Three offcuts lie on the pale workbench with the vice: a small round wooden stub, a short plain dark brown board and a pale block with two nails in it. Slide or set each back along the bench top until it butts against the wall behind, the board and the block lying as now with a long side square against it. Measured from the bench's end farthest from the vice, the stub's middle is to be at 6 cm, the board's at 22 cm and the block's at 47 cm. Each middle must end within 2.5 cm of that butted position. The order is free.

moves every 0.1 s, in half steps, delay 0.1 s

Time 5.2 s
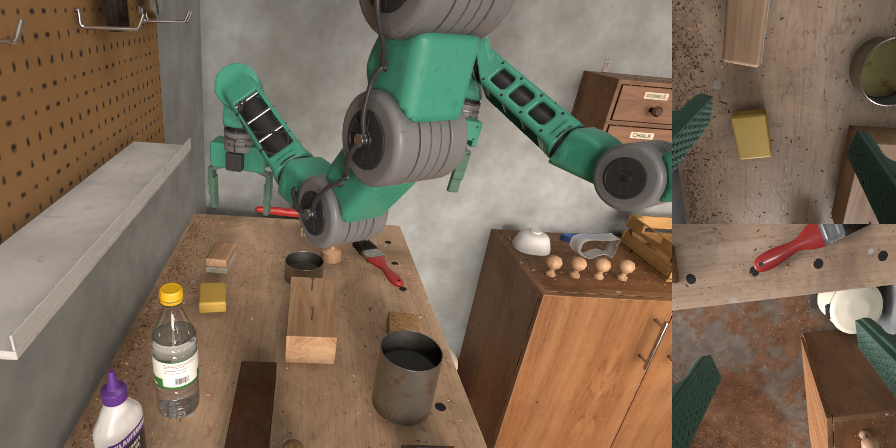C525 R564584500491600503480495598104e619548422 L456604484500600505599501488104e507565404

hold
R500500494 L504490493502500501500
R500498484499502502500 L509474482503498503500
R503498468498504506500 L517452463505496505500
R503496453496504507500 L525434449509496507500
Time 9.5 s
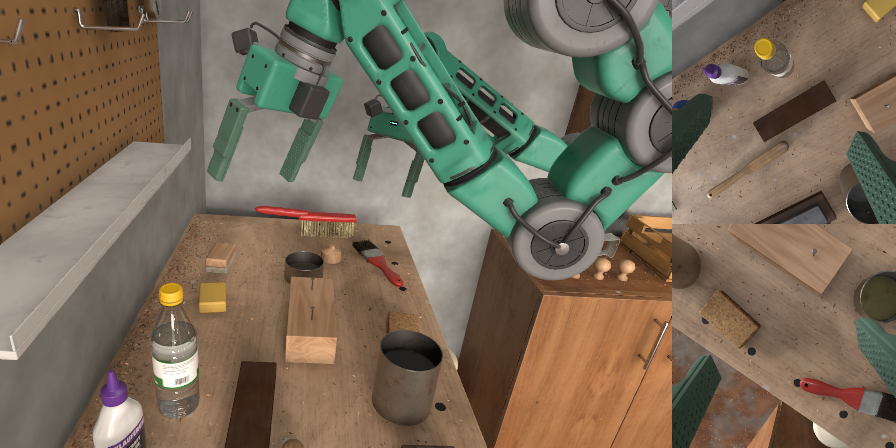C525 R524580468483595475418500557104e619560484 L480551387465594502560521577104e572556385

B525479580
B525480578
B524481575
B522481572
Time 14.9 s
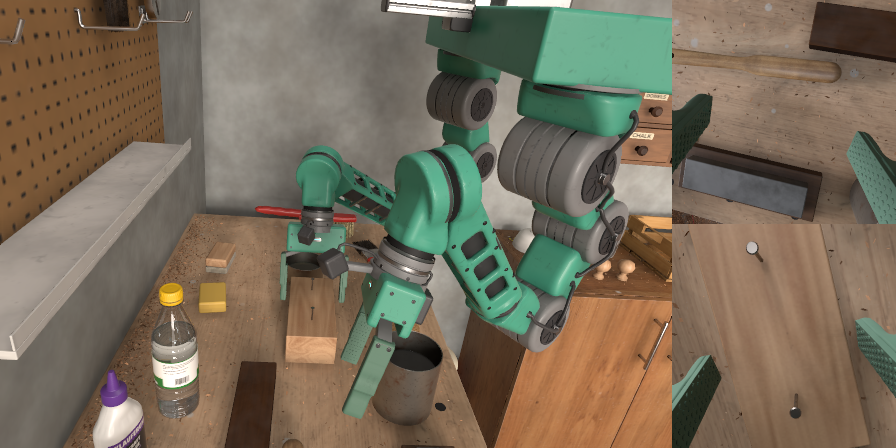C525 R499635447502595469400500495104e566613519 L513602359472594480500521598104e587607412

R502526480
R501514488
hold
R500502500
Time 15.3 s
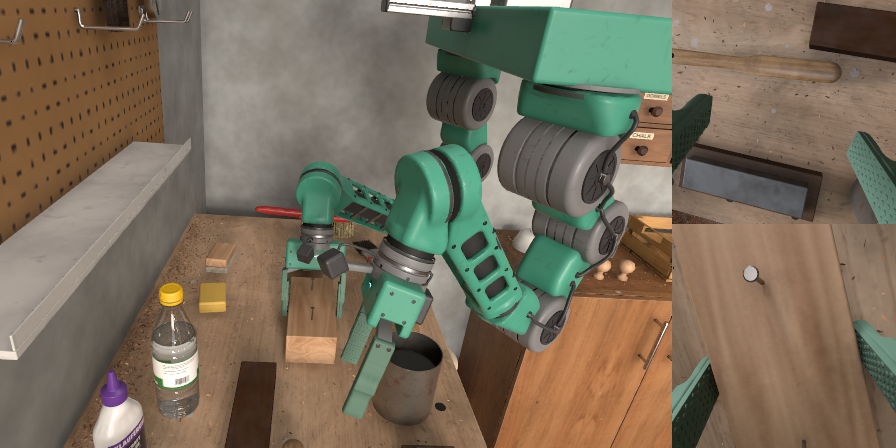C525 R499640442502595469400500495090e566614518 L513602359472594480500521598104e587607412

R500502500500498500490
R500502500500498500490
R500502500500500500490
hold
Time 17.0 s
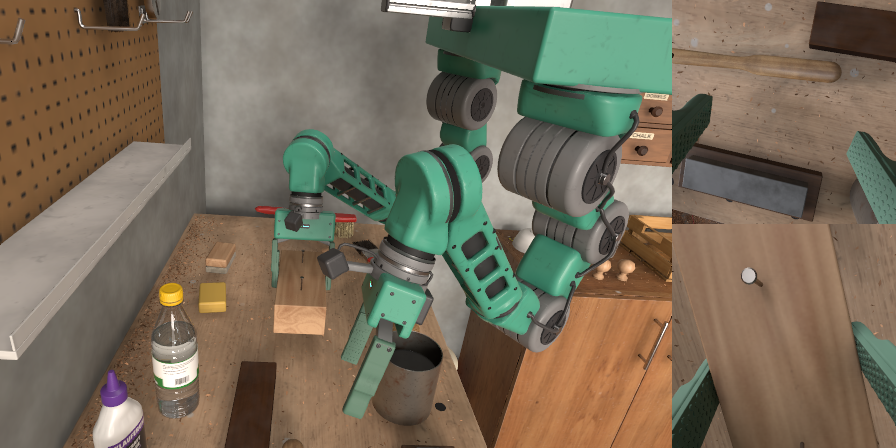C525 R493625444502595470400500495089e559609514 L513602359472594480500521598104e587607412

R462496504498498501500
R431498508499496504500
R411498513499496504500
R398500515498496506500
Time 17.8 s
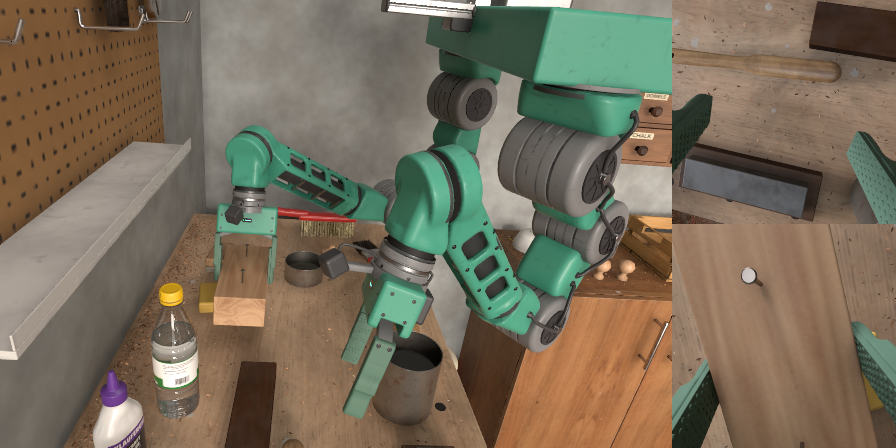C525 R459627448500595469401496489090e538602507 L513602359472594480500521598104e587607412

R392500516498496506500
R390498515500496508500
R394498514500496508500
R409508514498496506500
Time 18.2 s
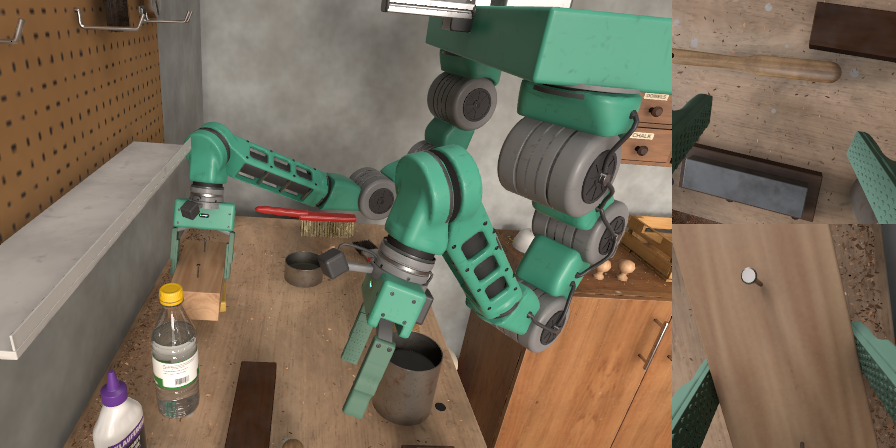C525 R438628451497595468401492486090e524594505 L513602359472594480500521598104e587607412

R426522511
R457536507499498504500
R483542501
R500538500
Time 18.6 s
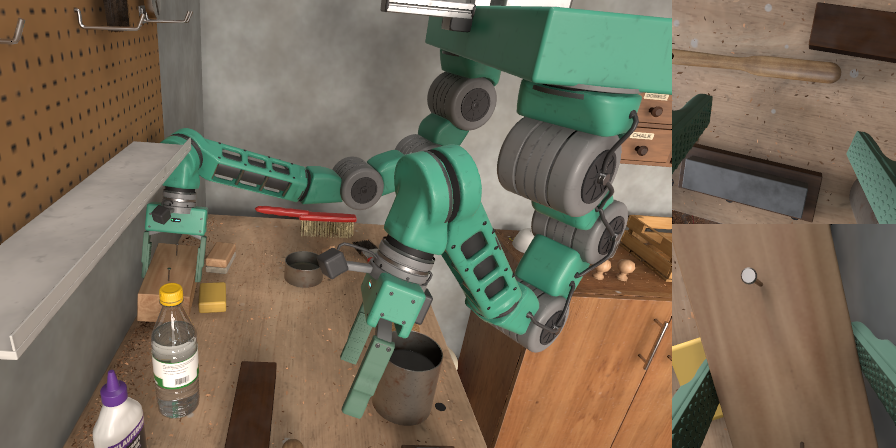C525 R428635453496595468402490484089e518592505 L513602359472594480500521598104e587607412

R500530500500500500510
R498514499500500500507
hold
R500500500
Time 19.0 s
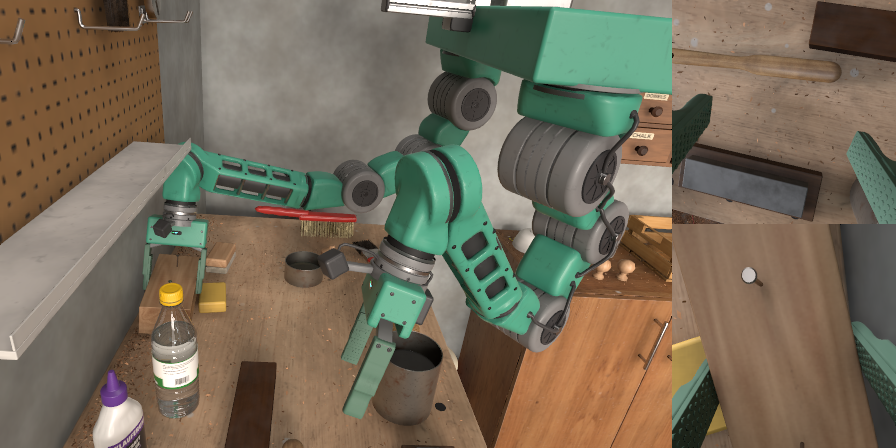C525 R427639453496595468402490484093e518593505 L513602359472594480500521598104e587607412

hold
hold
R500500500
R500484500
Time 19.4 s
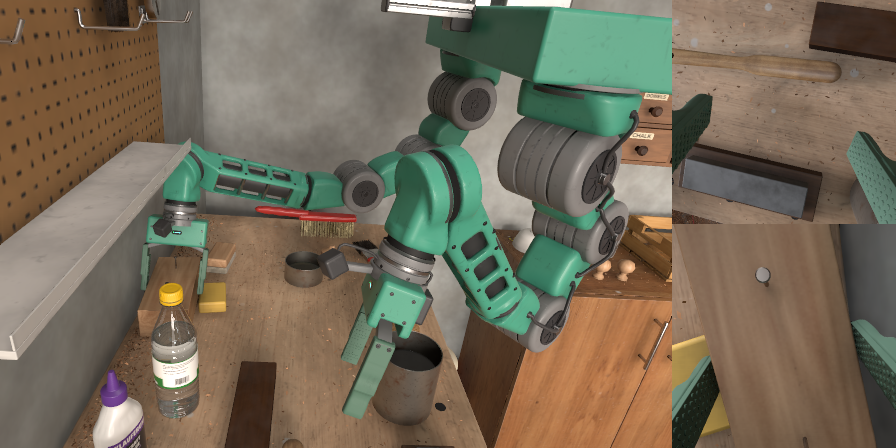C525 R428639453496595468402490484097e518593505 L513602359472594480500521598104e587607412

R500466500
R499454502
R502454501502502501460
R510472501505504505460
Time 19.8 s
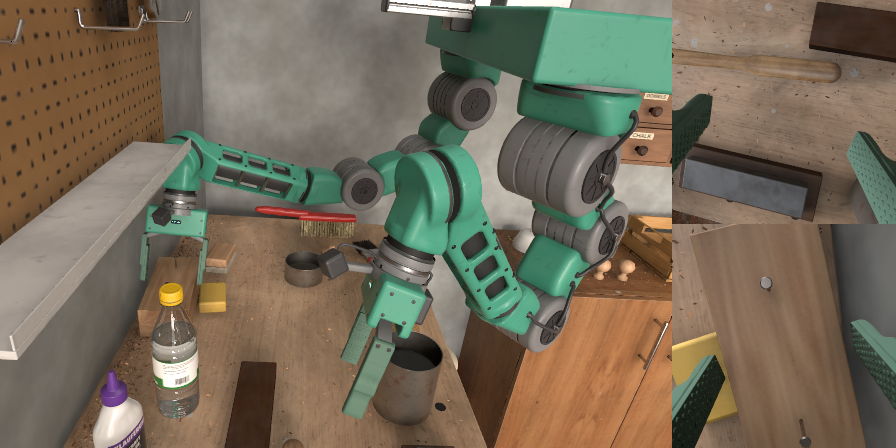C525 R428631453495595468402490485097e518591504 L513602359472594480500521598104e587607412

R522496502506506508460
R532514503507508510500
R532512503509508513460
R531512502511508513460
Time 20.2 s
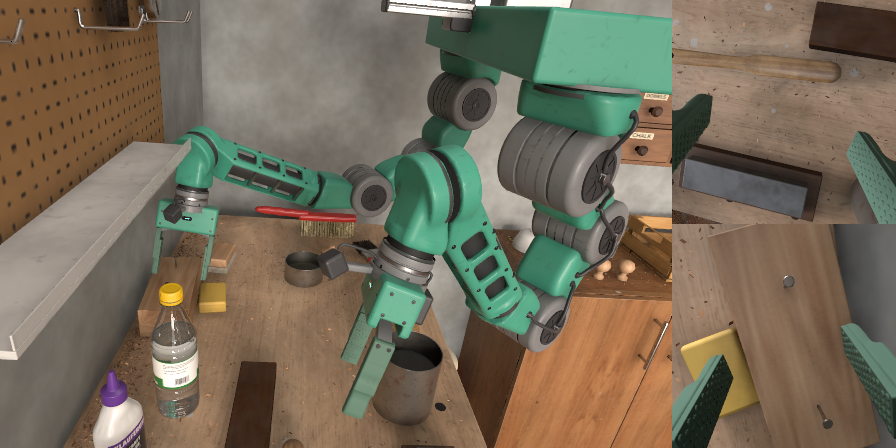C525 R433631453487595473402483489073e526597505 L513602359472594480500521598104e587607412

R531512502511508513460
R532514503511508511460
R532512503511508511460
R532512503511510513462
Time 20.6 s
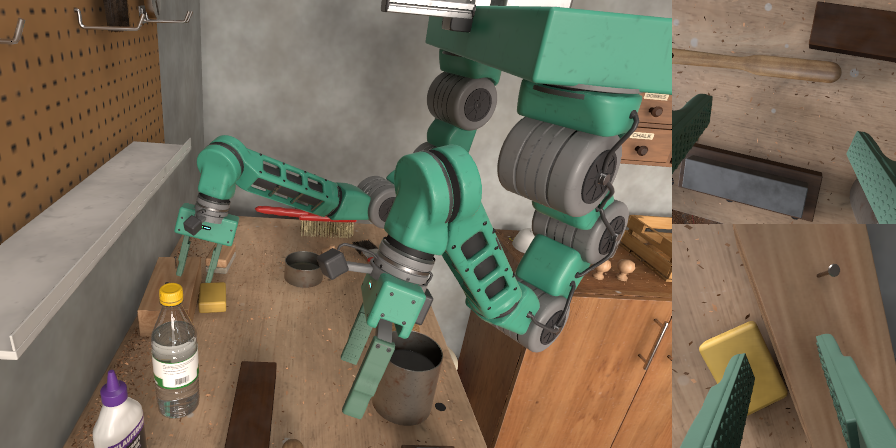C525 R440634454476596482403475493037e535603505 L513602359472594480500521598104e587607412

R531514502509510513500
R524522503507508510500
R514530502506504508500
R500534500
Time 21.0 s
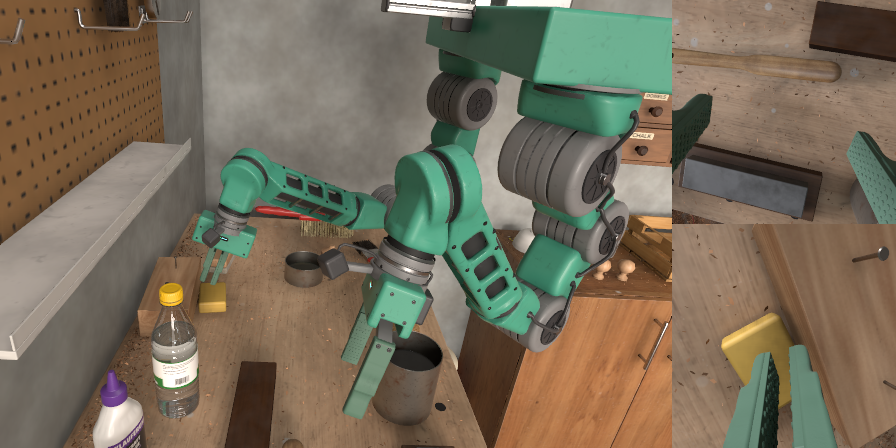C525 R444637454469594488405468497007e541606506 L513602359472594480500521598104e587607412

R490534499
R475520499
R465508499
R463498498
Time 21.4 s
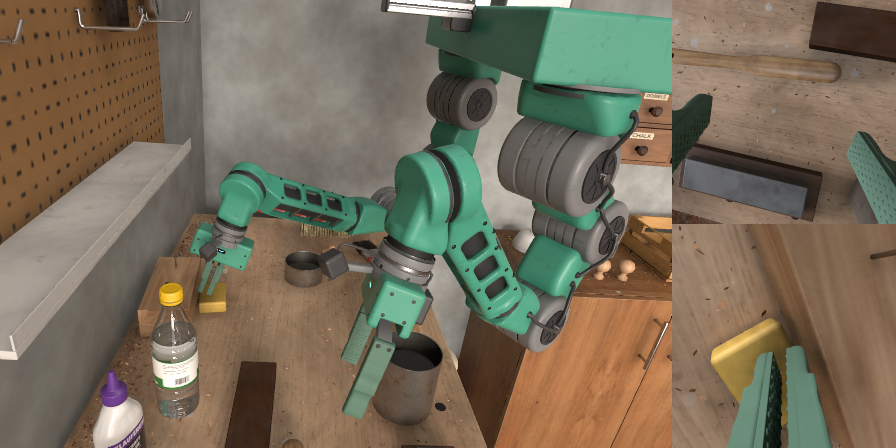C525 R440643454468594489406467496007e540607506 L513602359472594480500521598104e587607412

R465498499
R471498500
R477498500
hold
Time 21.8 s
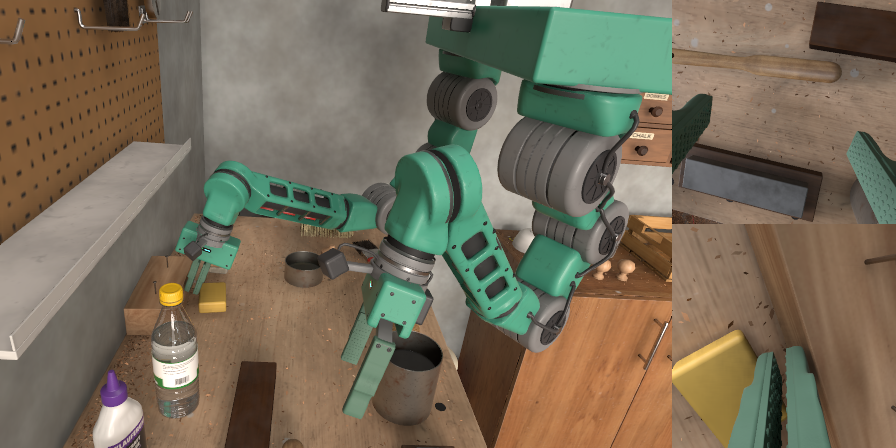C525 R435642454468594489405468496007e536605504 L513602359472594480500521598104e587607412

R494500500
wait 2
R494500500
R492500500
R491500502
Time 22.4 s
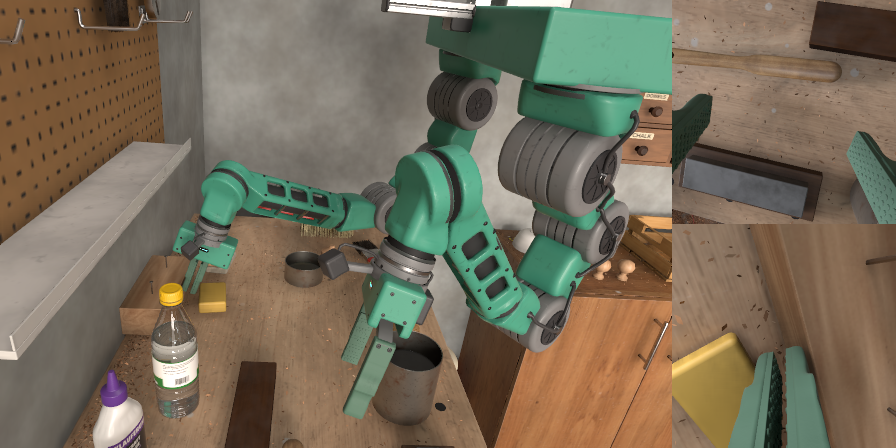C525 R434642454468594489405468496006e535604504 L513602359472594480500521598104e587607412

hold
hold
R508488502
R524474503500500500500
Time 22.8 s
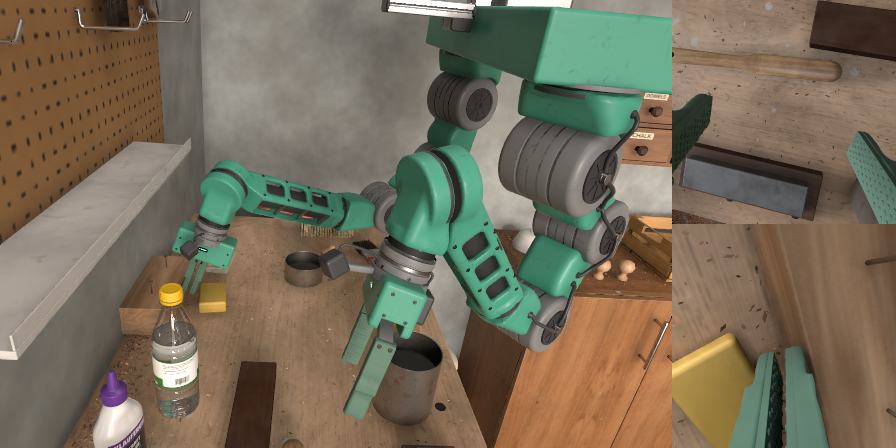C525 R435642454468594489405468496007e536604504 L513602359472594480500521598104e587607412

R540444497497500495500
R553430490494500490540
R561438461493498488540
R567466431492496485540
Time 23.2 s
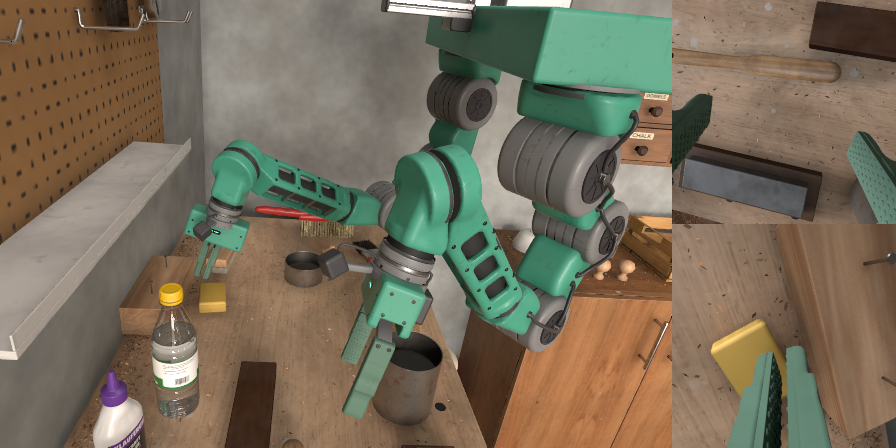C525 R444630451473595486404472497007e538603504 L513602359472594480500521598104e587607412

R569490409492496483540
R567502402492498483540
R565506402494498486540
R564508404493498488540
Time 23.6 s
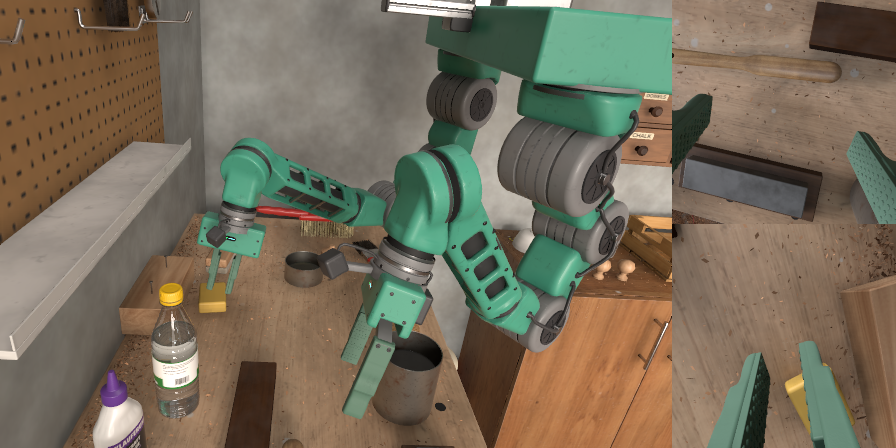C525 R458629432483597480402482496032e539601498 L513602359472594480500521598104e587607412

R564508404491498487540
R564508404491498487540
R562508405491498487536
R560512405491498487500
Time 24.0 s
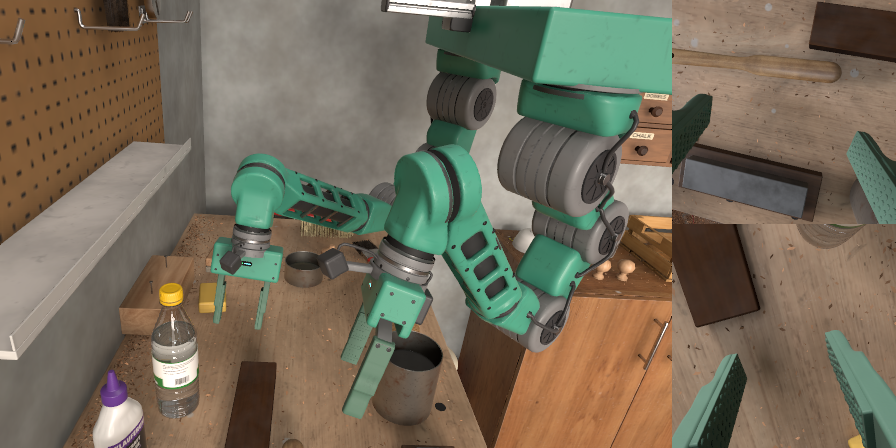C525 R469631414491597476401490496063e539600493 L513602359472594480500521598104e587607412

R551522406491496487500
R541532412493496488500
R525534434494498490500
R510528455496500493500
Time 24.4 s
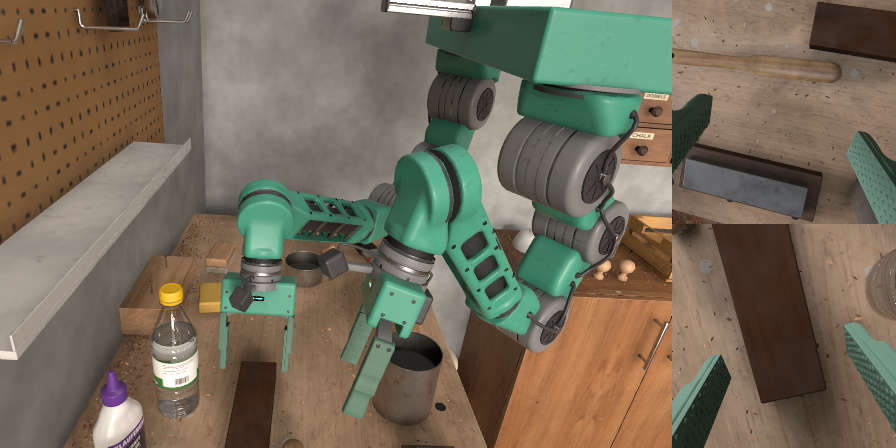C525 R479637394501596471400499494086e538597483 L513602359472594479500521598104e587607412

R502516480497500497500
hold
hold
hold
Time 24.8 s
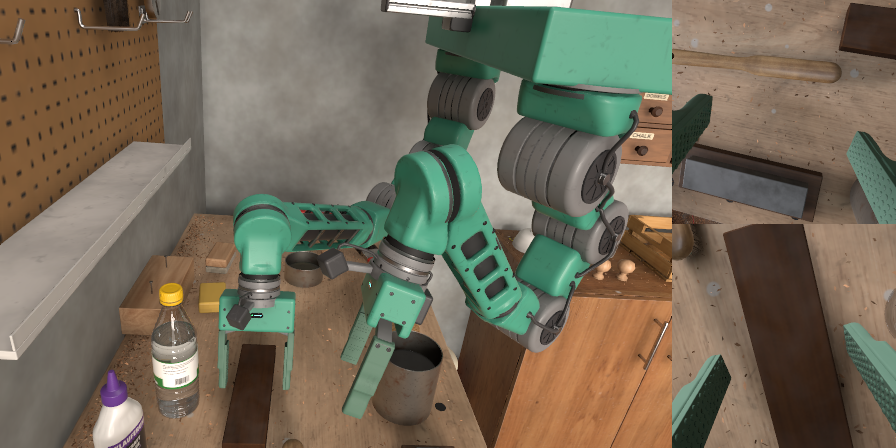C525 R480639391502595470400501494086e538596482 L513602359472594480500521598104e587607412

R500500500
R498500508
R496500522
R491502541
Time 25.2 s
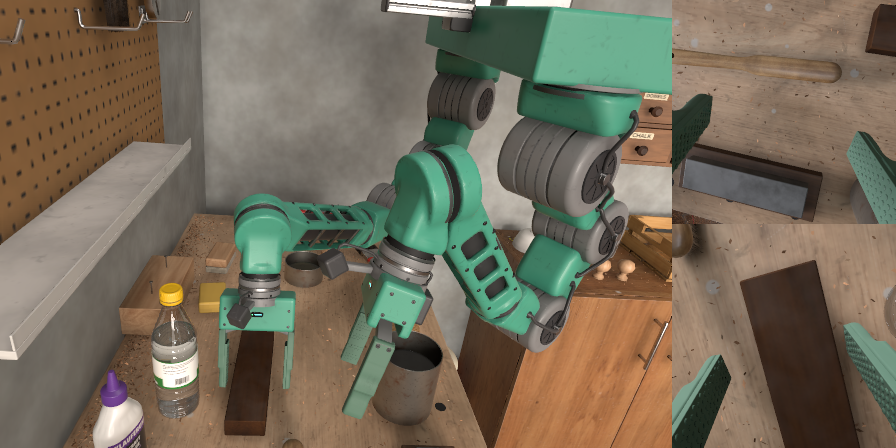C525 R479639393502595469400500494086e538597483 L513602359472594480500521598104e587607412

R488504557
R491516547
R496532513
R500542485500500500470
